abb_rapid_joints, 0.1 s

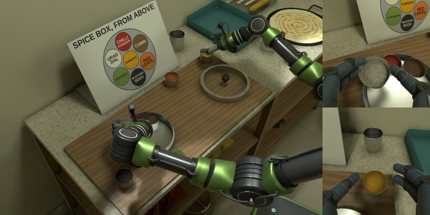R joints 20 9 98 44 -70 58, 673 -350 103, 76 -23 -61, -20 -97 12, 62, tips 0 -40 145, 12 39 146, -12 39 146. L joints 13 30 70 58 -99 26, 739 191 124, 67 -44 -59, -62 -77 -13, 47, tips 0 32 145, 12 -27 146, -12 -36 147. Torso joints 649. Camera 304 726 990, 32 -57 -76, -87 -48 -1
T_ROB_R: MoveAbsJ [19.6,8.6,98.5,44.3,-70.4,58.0], vmax, fine, tool0;
T_ROB_R: g_MoveTo 62.1;
T_ROB_R: Set_thumb [0.0,-40.2,145.5];
T_ROB_R: Set_index [11.5,39.0,146.2];
T_ROB_R: Set_middle [-11.5,39.0,146.2];
T_ROB_L: MoveAbsJ [12.6,29.8,70.2,58.4,-99.2,25.6], vmax, fine, tool0;
T_ROB_L: g_MoveTo 46.7;
T_ROB_L: Set_thumb [0.0,32.2,145.3];
T_ROB_L: Set_index [11.5,-26.9,146.0];
T_ROB_L: Set_middle [-11.5,-36.2,147.1];
Set_torso [648.6];

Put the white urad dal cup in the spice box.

T_ROB_R: g_MoveTo 62.7;
T_ROB_R: Set_thumb [0.0,-40.5,144.8];
T_ROB_R: Set_index [11.5,39.4,146.2];
T_ROB_R: Set_middle [-11.5,39.4,146.2];
T_ROB_L: MoveAbsJ [12.7,29.8,70.1,58.5,-99.1,25.5], vmax, fine, tool0;
T_ROB_L: g_MoveTo 32.1;
T_ROB_L: Set_thumb [0.0,30.2,145.3];
T_ROB_L: Set_index [11.5,-29.5,146.1];
T_ROB_L: Set_middle [-11.5,-29.7,146.1];
